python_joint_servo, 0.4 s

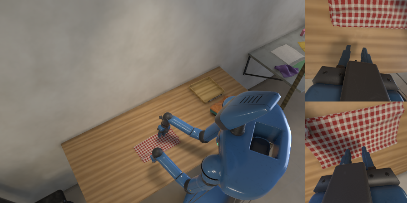R joints 6 15 90 14 -97 -149, 559 -209 892, 16 22 -96, 54 80 27, 33. L joints -21 11 96 9 -95 -20, 503 11 895, 13 -22 -97, -69 -72 7, 33. Torso joints 737. Base. Camera 94 866 2741, 28 -58 -77, -91 -41 -3
right.servo_j([0.098, 0.262, 1.570, 0.242, -1.688, -2.602])
right.gripper.move(0.033)
left.servo_j([-0.373, 0.200, 1.667, 0.162, -1.656, -0.344])
left.gripper.move(0.033)
torso.move(0.737)
base.move(0.000, 0.000, 0.000)

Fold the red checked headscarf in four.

right.servo_j([0.033, 0.411, 1.328, 0.117, -1.657, -2.569])
left.servo_j([-0.542, 0.301, 1.485, 0.065, -1.569, -0.122])
base.move(0.000, 0.000, 0.001)
